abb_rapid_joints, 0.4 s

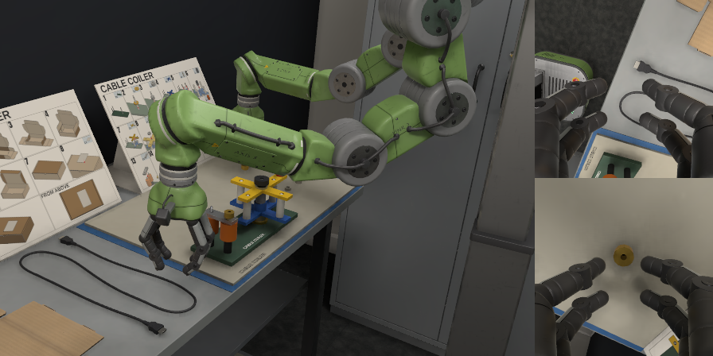R joints 10 32 4 56 144 111 107, 598 -286 47, 0 0 -100, 89 46 0, 32, tips 18 -24 146, 18 23 147, -18 24 147, -18 -24 146. L joints 41 -19 67 62 126 141 -82, 382 452 157, 1 -1 -100, 97 22 1, 32, tips 19 24 147, 18 -23 146, -18 -24 147, -18 24 146. Torso joints 822. Base. Camera -95 1259 737, 34 -85 -41, -91 -40 7
T_ROB_R: MoveAbsJ [9.8,32.3,3.6,55.6,143.6,111.4,106.5], vmax, fine, tool0;
T_ROB_R: g_MoveTo 31.6;
T_ROB_R: Set_thumb [18.3,-24.1,146.4];
T_ROB_R: Set_index [18.4,23.5,146.6];
T_ROB_R: Set_middle [-18.4,23.8,146.5];
T_ROB_R: Set_ring [-18.4,-23.7,146.4];
T_ROB_L: MoveAbsJ [40.6,-19.2,66.9,62.1,125.6,141.4,-82.5], vmax, fine, tool0;
T_ROB_L: g_MoveTo 31.5;
T_ROB_L: Set_thumb [18.7,24.1,146.7];
T_ROB_L: Set_index [18.4,-23.4,146.4];
T_ROB_L: Set_middle [-18.4,-24.4,146.7];
T_ROB_L: Set_ring [-18.4,24.2,146.5];
Set_torso [821.6];
Set_base [0.0,0.0,0.0];

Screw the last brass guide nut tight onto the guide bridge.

T_ROB_R: MoveAbsJ [9.8,34.2,1.0,51.6,146.9,104.9,109.8], vmax, fine, tool0;
T_ROB_R: g_MoveTo 31.9;
T_ROB_R: Set_thumb [18.3,-23.5,146.9];
T_ROB_R: Set_index [18.4,23.8,146.7];
T_ROB_R: Set_middle [-18.4,24.1,146.6];
T_ROB_R: Set_ring [-18.4,-23.9,146.5];
T_ROB_L: MoveAbsJ [40.6,-19.2,67.0,62.0,125.5,141.5,-82.7], vmax, fine, tool0;
T_ROB_L: g_MoveTo 31.9;
T_ROB_L: Set_thumb [18.7,24.2,146.6];
T_ROB_L: Set_index [18.4,-23.8,146.5];
T_ROB_L: Set_middle [-18.4,-24.8,146.4];
T_ROB_L: Set_ring [-18.4,24.0,146.5];
Set_base [0.0,-0.2,0.0];
